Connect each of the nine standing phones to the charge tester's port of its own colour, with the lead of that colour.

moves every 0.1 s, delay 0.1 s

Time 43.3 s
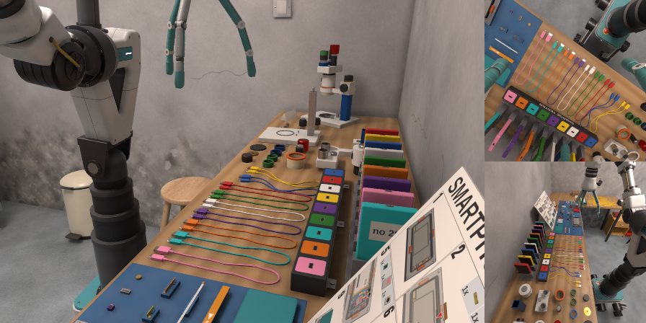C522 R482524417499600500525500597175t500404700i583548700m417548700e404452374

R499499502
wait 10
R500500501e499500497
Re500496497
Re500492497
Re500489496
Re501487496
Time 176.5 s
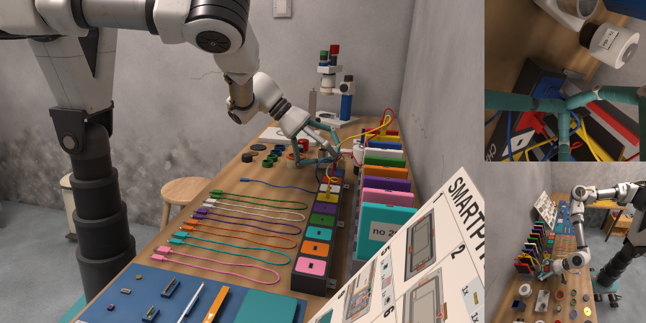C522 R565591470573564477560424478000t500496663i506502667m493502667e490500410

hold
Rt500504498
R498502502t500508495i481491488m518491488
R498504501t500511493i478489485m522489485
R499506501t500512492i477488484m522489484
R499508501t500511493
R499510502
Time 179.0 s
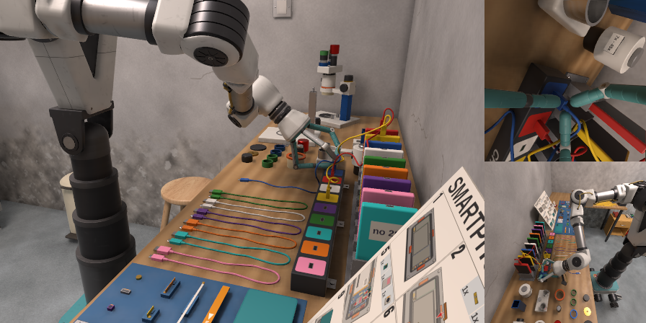C522 R565593470573565477561424478016t500486667i512507668m487507668e489505409

hold
hold
R500499500
Rm500500501
Rm501500500
R499499500
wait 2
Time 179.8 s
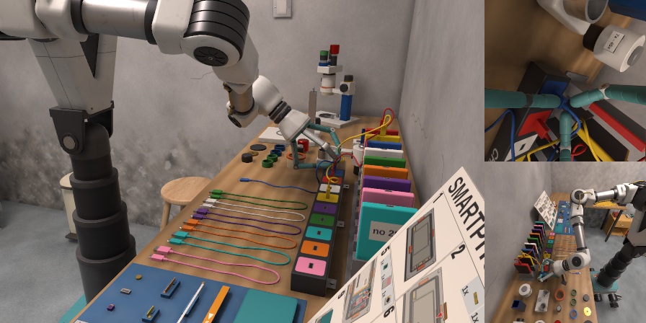C522 R565593470573564477561424478014t500486667i512507668m489507668e489505409

Rm499500500
R495494503t500498500i502501500m497501500
R487485505500500501500
R479477508502500506500m497501500e501482495
R475472509504500512500
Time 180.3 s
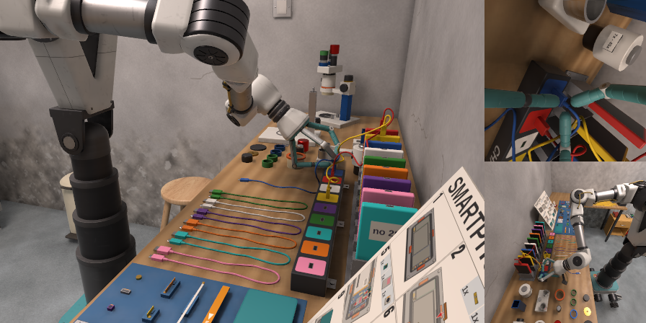C522 R561590471571566477562425477019t500484667i513508668m486508668e489502407

R474474508505500517500m501500500
R474480506506499521500
R474486505506498522500m501500500
R474491504506497522500t500506497i493496496m506496496e497486485
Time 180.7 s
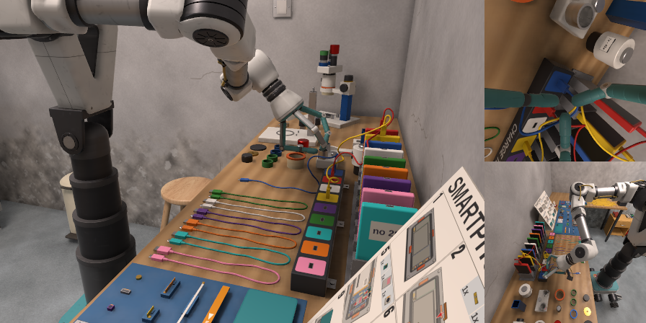C522 R553584473558579482575439474019t500484667i514508668m486508668e489495402

R474494504506497522500t500502500i498499500m502499500e497488487
R474495503505497522500t500505498i494496497m506496497
R473497504505497522500t500511494i487492493m513492493
R472499503505497522500t500502499i497498499m502499499
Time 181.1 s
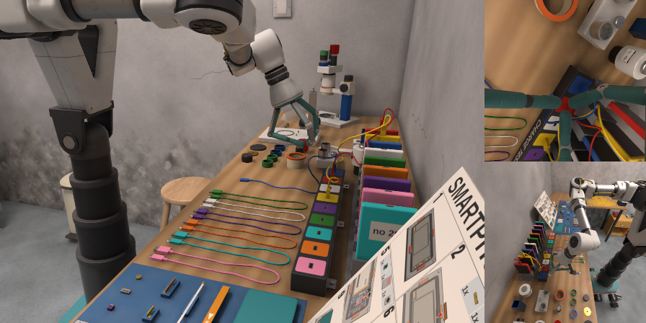C522 R543583474536593489589462473008t500489666i509505665m491505665e488491398

R471501503506498522500t500496504i505503504m495503504
R469504503506497522500t500494504m495504504
R467507504506497522500
R465510503505497522500
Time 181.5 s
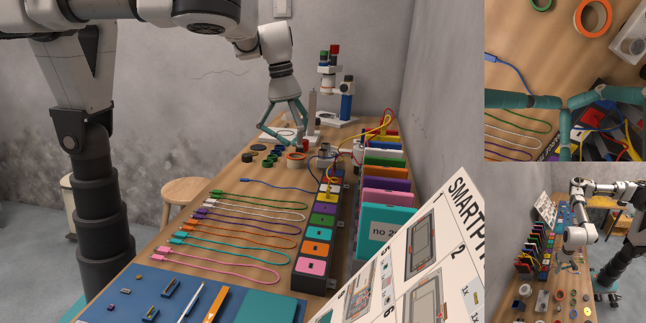C522 R531584475512599497596488475011t500488667i510506667m490506667e487494395

R462513503505497522500e499514497
R459517504505497522500
R460519504505497521500
R463520503505498519500
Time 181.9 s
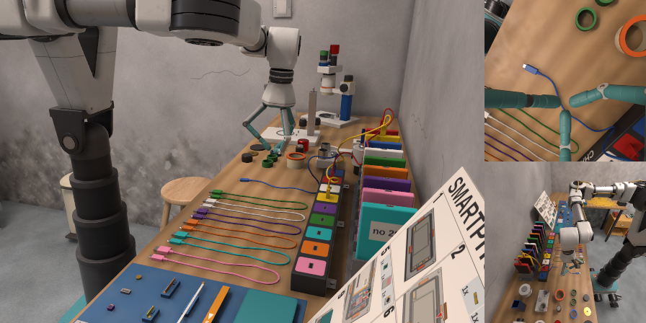C522 R514590477483598503596518479012t500487667i511506668m490506667e486499394

R470519503504498515500
R477518502502499511500
R485516502501499507500
R491512502
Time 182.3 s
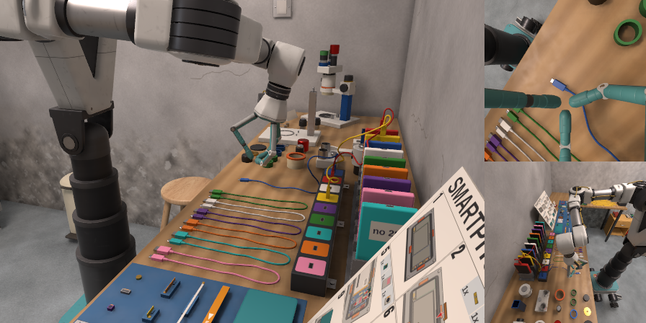C522 R505596477468595506593532482012t500487667i511506668m490506667e486506394

R495507501500500502500
hold
R499500501
hold
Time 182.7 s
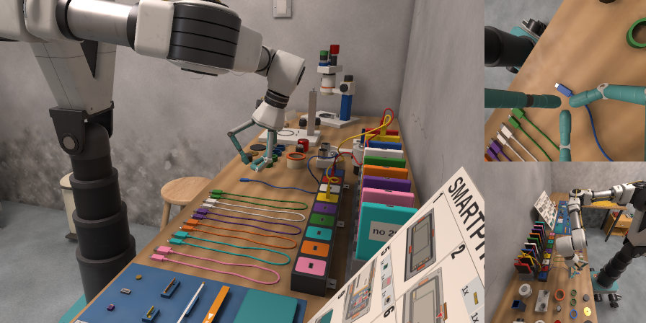C522 R504598477466594507592534482012t500487667i511506668m490506667e486508394

hold
hold
hold
R499499502
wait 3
R500510502500498500500
R500520503500497500500
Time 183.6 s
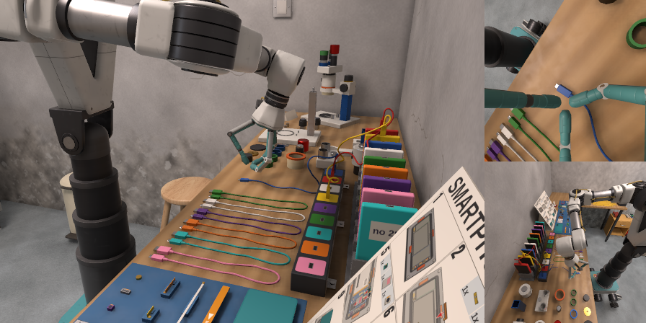C522 R504599478467594506592534482012t500487667i511506668m490506667e486508395

R499525503500497500500
R499522502
R498515501
R497509501e499503501
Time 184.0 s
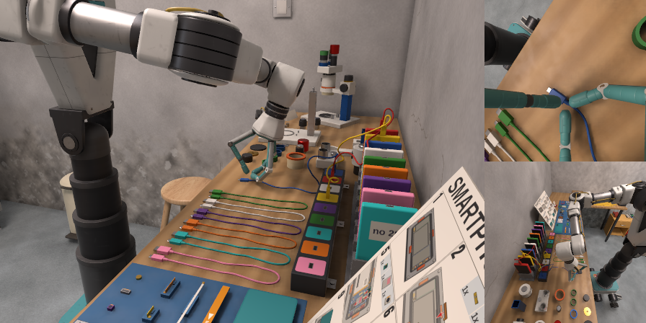C522 R503607478466594506593534484012t500487667i511506668m490506667e485513397

R497505501
R496503501
R497504502
R498506501
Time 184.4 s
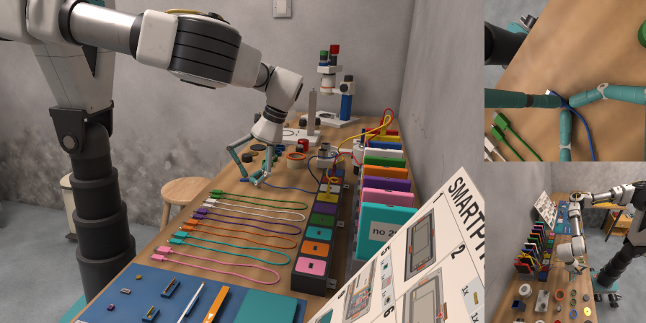C522 R503609478466594506593534485012t500487667i511506668m490506667e485513397

R499508501
R499508501
R499509501
Rt500501501
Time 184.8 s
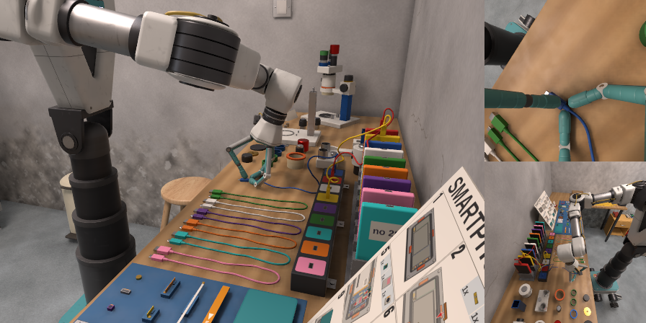C522 R503609478467594506593534485012t500487666i510505666m489505666e485514397

Rt500501502m500502502
Rt500502502i501502502
Rm500502503
Rt500502503i501503503
Rt500504502i496499502m504499502
Rt500504501i496499501m504499501
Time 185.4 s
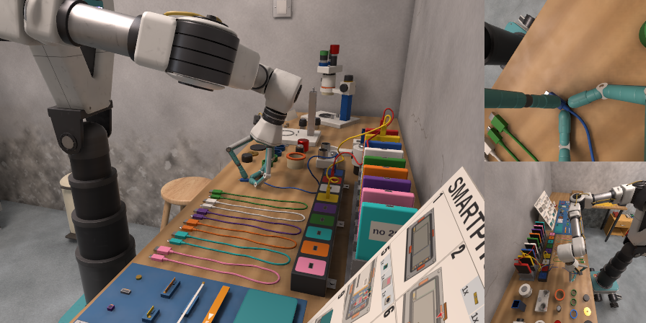C522 R503609478467594506593533485011t500487667i510505667m490505667e485514397

Rm501501501
R498509501i495498500m500501500
Ri496498500
Rt500504501i500500501
Ri501500500
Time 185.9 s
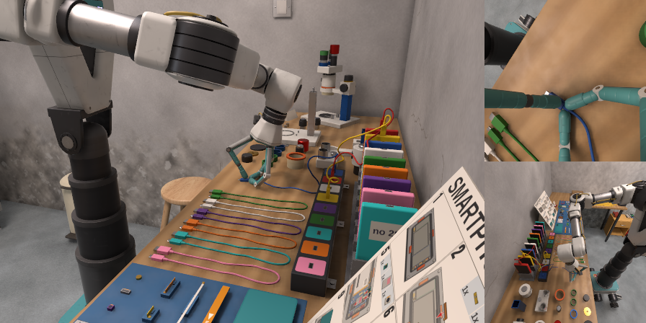C522 R503609479467594506593534485006t500489666i505503667m489505667e485514398

hold
Rt500499501i499499500
Rt500501500i496498498m504499499
Rt500503499i494497497m506498498
hold
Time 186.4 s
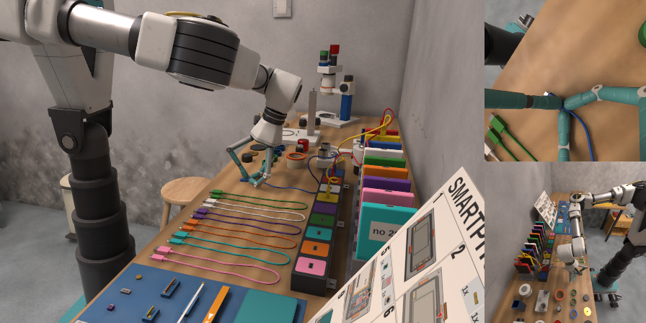C522 R503610479467594506593533484006t500489665i505502666m489504666e485514398

R498505500
R497500500
R497498500
R497498500
R498496501
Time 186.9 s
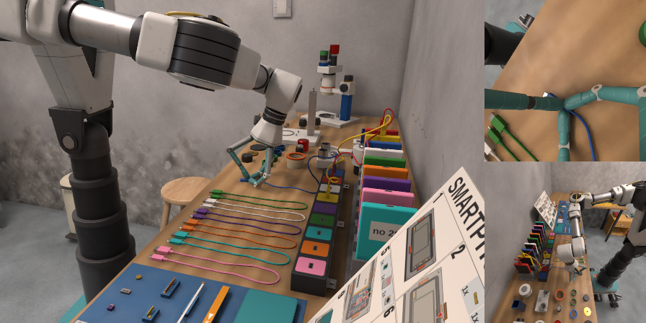C522 R503609478467594506593534484004t500492664i505501667m490504667e485514397

R499493501
R499489501t500500501m504499498
R499485501t500501500m505498498
R499481501
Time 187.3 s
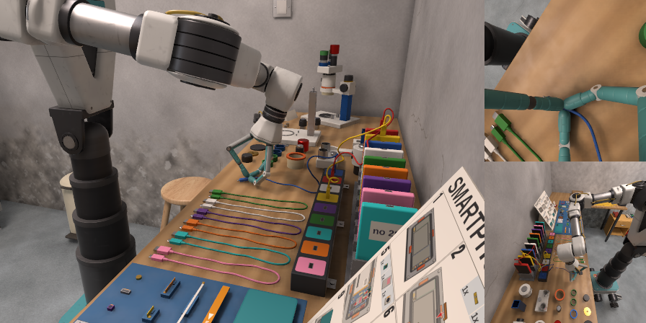C522 R502607478466594506593534484003t500492665i505501667m490504667e485512396

R500479501
R500477500i494498497e502486497
R499476500
R499480501
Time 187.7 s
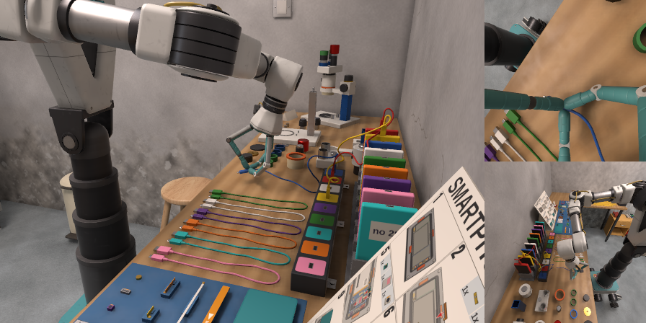C522 R503599478467594506593534484003t500492665i505501667m491504667e486508395

hold
hold
R499498501
hold
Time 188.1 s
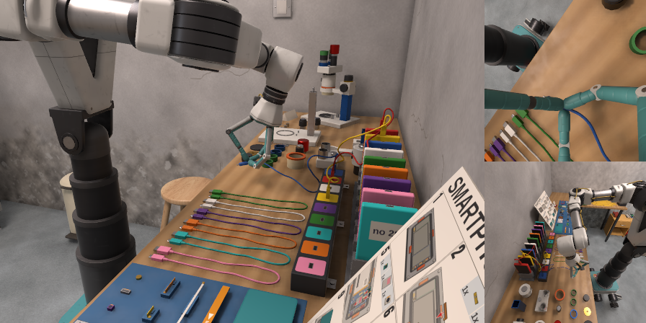C522 R502596478466594506593534484003t500492665i505501667m491504667e486506395

hold
Rt500502499i492498496m507498497
Rt500505497i489496493m510496494
Rt500506497i488495493m511495494
hold
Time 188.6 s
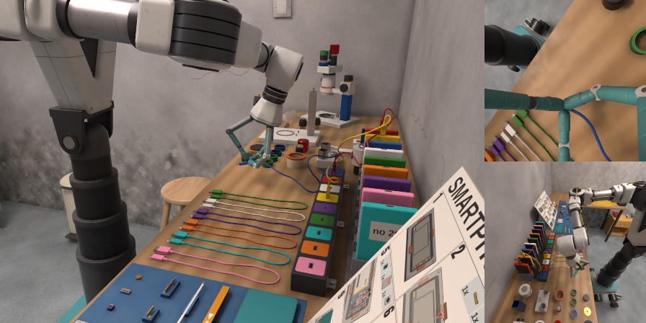C522 R502596478466594506593534484001t500494664i505500667m491504666e486506395

hold
R499510502m510496495
R500520502t500503499i489496494m509497496
R500527501t500502500i490497495m508497497
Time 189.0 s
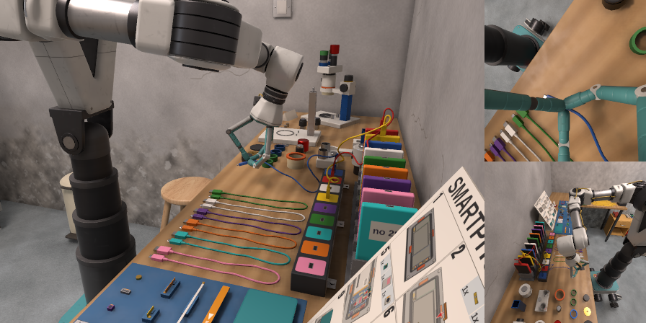C522 R502599478466594506593534485001t500494664i505500668m491503666e486508395

R500527501i491497495m507498497
R499522501
R499516501i491497495
R499509501
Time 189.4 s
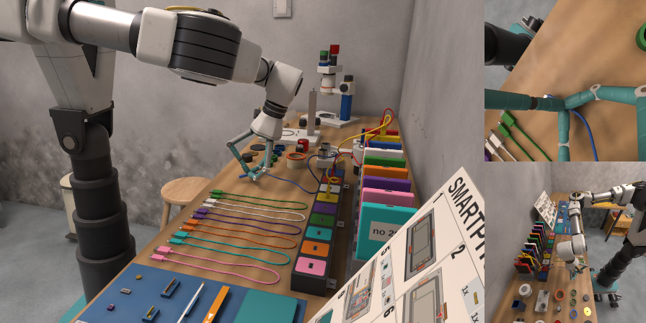C522 R502606478466594506593534484001t500494665i505501668m491503667e485513397

R499506501
Rt500499501i495499497m504499498
Rt500495502i502503498m500502499
Rt500493503i506506499m497503500
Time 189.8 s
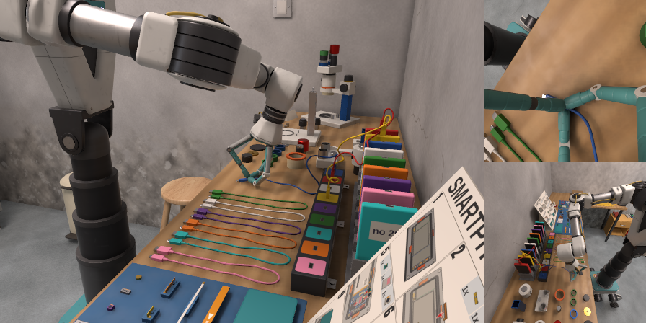C522 R502609478466594506593534485002t500493665i505501668m492504667e485514397

Rt500493503i507506500m496504501
Ri506504501m496502501
Ri502501500
R500497501
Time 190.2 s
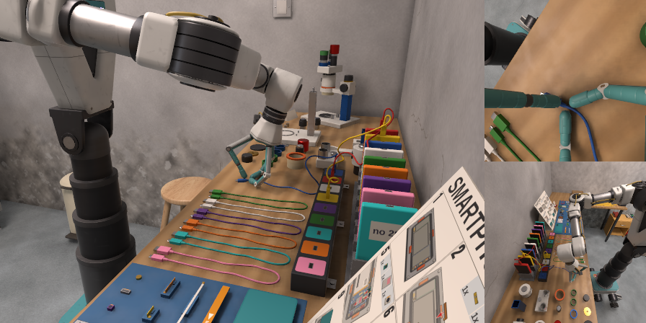C522 R502609478466594506593534485015t500486668i512507668m488507667e485514397

R500493501500499500500t500501500
R500484501500493500500t500503498i497498498m503498498
R500476502500486500500t500501500i499499500m502499500e505484507
R500475502500484500500t500502499i497498499m503499499e506483510
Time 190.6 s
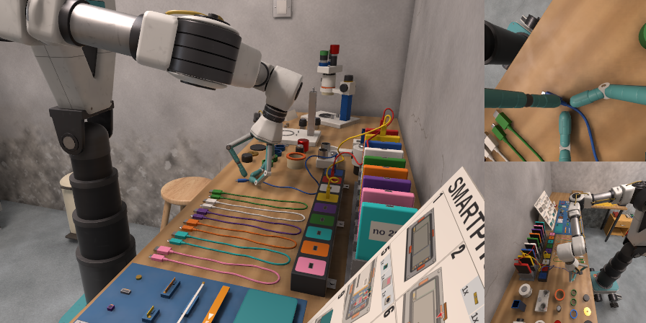C522 R503605478466594504594534491011t500488667i510506666m490506666e486511397

R500479503500486500500t500499501i501500501m500500501
R500485502500491500500
R500490501500494500500i501501501
hold
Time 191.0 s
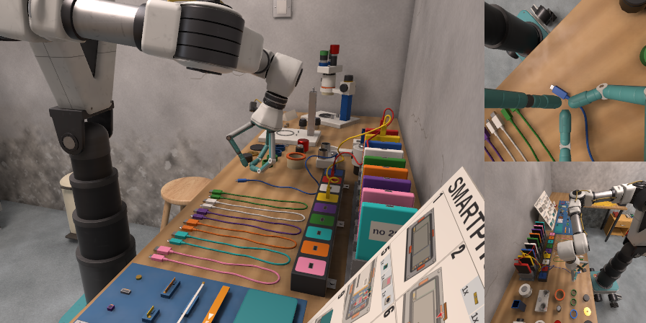C522 R503599478466594499594534504012t500487667i511506667m490506667e487507399

hold
hold
hold
R497510501
R495520500499500500500
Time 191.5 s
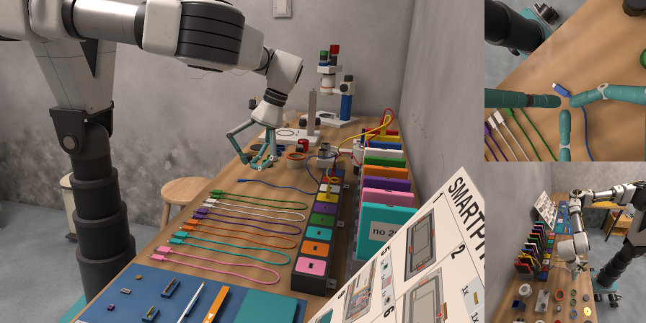C522 R503598478466594499594534505012t500487668i511506668m490506667e487507400

R495525500
R497521500
R497514501
R497509501
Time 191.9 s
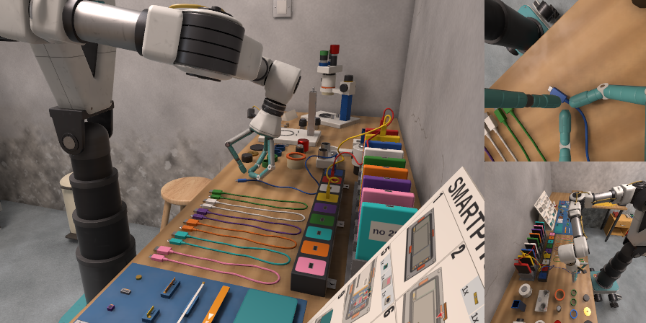C522 R502607478466594498594534505012t500487668i511506668m490506667e487512401

R496505501
R496503501
R497504501
R498506501
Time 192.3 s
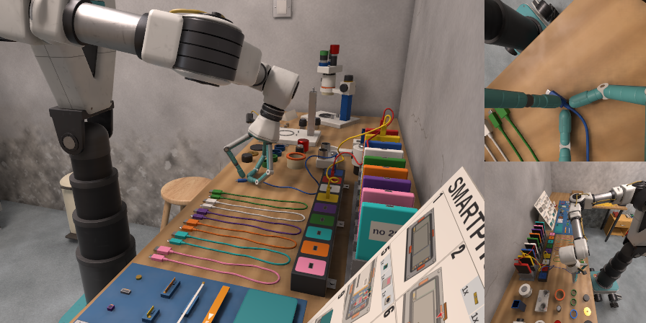C522 R501608478466594498594534505012t500487668i511506668m490506667e486513400

R499508501
R499509501
R499509500
Rt500501501m499502501
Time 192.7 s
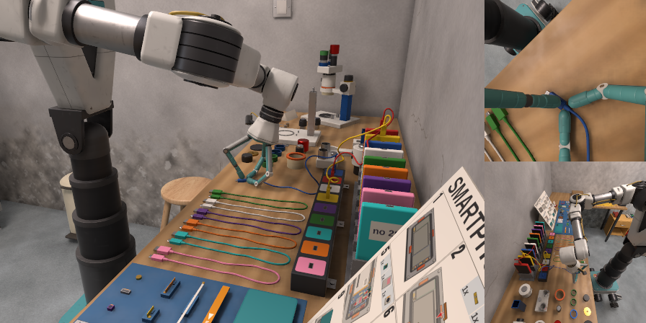C522 R501609478466594498594534505012t500486666i510505666m490505666e486514401

hold
Rt500502502i501502502m499503502
hold
Ri501502503m499503503
Rt500504502i497499502m503499502
Rt500504501
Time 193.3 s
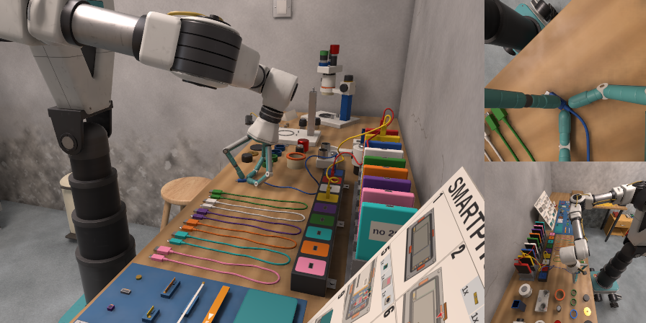C522 R501609478467594499594534505010t500487667i509505667m490505667e486514401

Ri496498501m504499501
Ri496498501m500501501
Ri496498501
Ri500500501
R498509500i500501500
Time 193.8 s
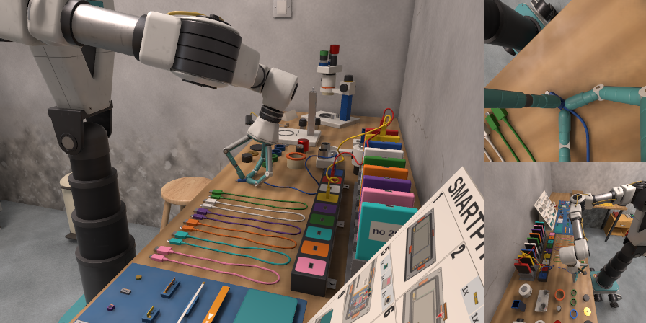C522 R501609478466594498594534505007t500488666i506503667m490505667e486514401

hold
Rt500499501
Rt500501500i497499499m503499499
Rt500503499i494497497m506498498
R498508500t500504499
R498505500
R498500500
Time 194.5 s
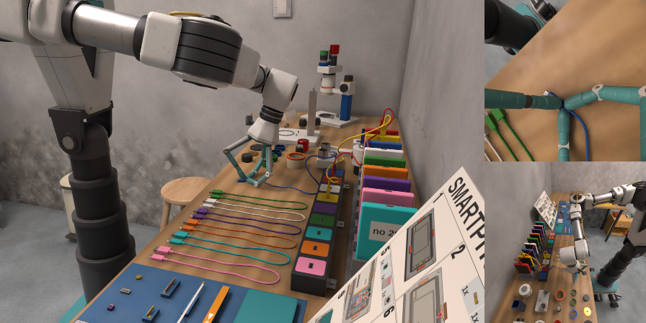C522 R501610478467594498594533505006t500489664i506502666m490503666e486514401

R497498500
R497497500
R498496501
R499493501t500501500m506498497
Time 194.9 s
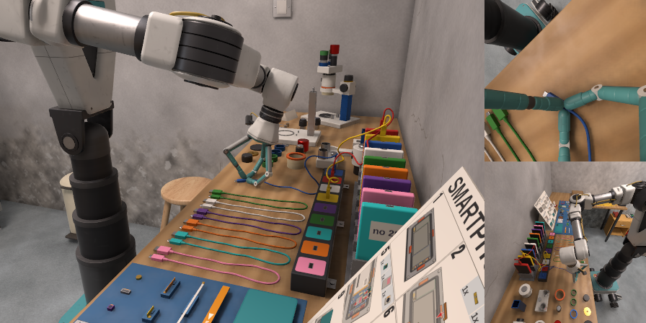C522 R500609478466594498594534505004t500491664i506501666m491504667e486513400

R500489501i494498497e501492499
R499485501e502489499
R499482501t500501500
R499479501
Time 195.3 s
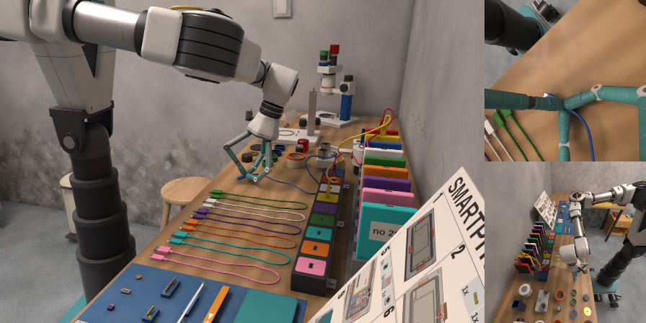C522 R500604478466594498594534505002t500492664i506501667m492503666e487510400

R500477501
R499477501
R499480501
hold
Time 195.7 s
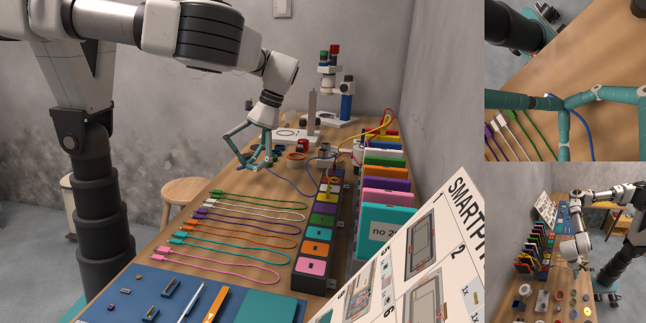C522 R501597478466594498594534505002t500492664i506501667m492503666e487506398

hold
hold
hold
hold
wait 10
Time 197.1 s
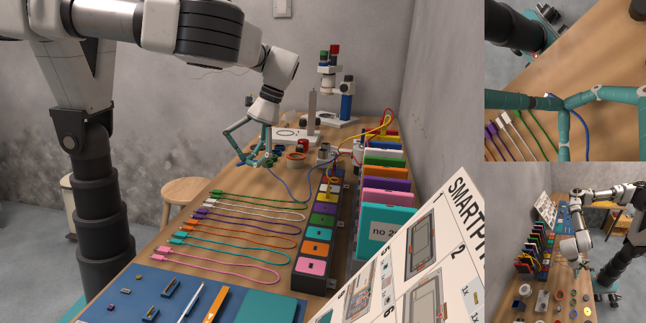C522 R500596478466594498594534505002t500492664i506501667m492503666e487506398

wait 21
R503487499502498498500t500504499i491497495m508497496
R508474497504495495500t500505497i488495493m511495494
R513458494507492492500t500506497
R516448491509489490500i487495493m512495494e493471472
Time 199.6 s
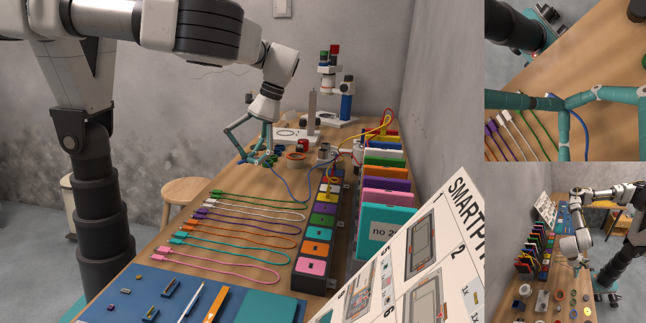C522 R502591477469595500595531509001t500494663i505501667m492503666e486502395

R520445489511487489500e490471467
R522446488512486488500i487495493e489474469
R524452487512486488500
R526456487512486487500
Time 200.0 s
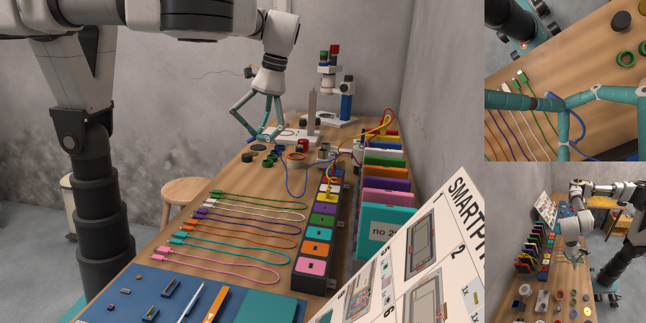C522 R512572473483598511595513528000t500494663i505501667m492502667e483493384

R527461486512487487500t500505498
R527464486512487487500
R528467485512487487500
R529469485512486487500m512495493
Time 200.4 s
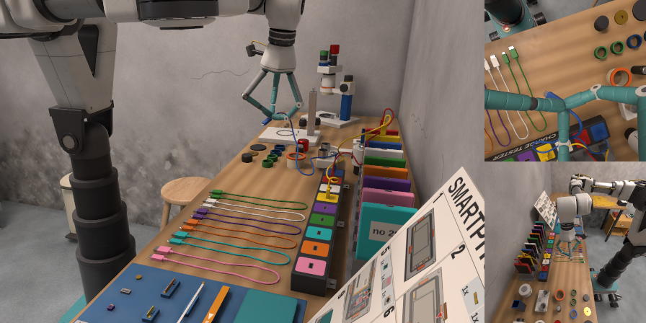C522 R522559469496597523590494543000t500494664i505501668m492502667e478491374

R530472484511486487500
R531475484511486487500
R532478483512486487500e485506478
R533480483512487487500
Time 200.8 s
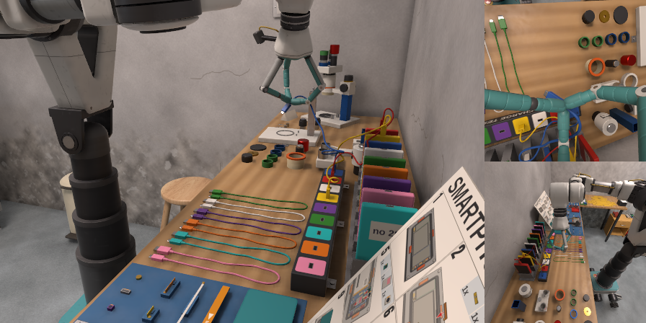C522 R534550464505593537579474555000t500495664i505501668m492502667e473492366

R534483482512487487500
R536486481512487487500
R538491480512486487500
R539496479512486487500
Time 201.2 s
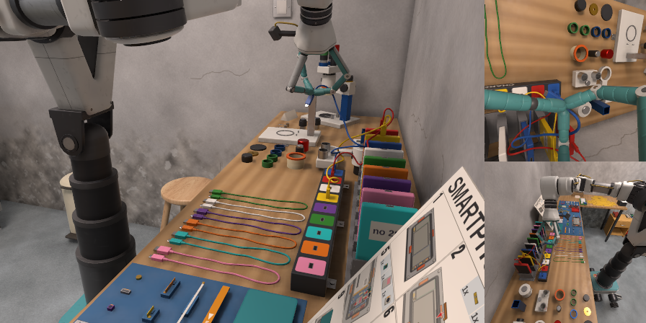C522 R546545458512585551564454562000t500495664i505501668m492502667e469496361

R541500478512486486500
R543504477512487486500e501521504
R545508475512487486500e507520511
R546512475512487487500
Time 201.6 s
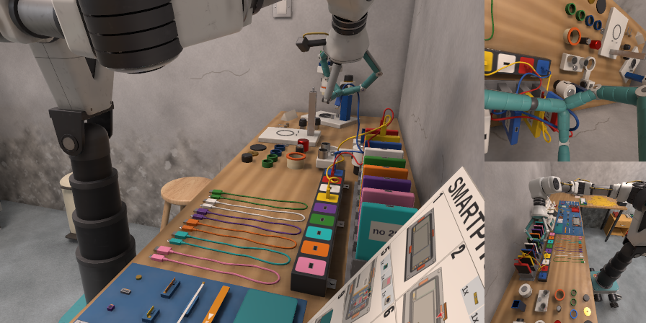C522 R562545450515574565545436563000t500495664i505501668m492502667e470503362

R542517478510489489500
R536521481507492491500
R525521487504495494500
R515519492
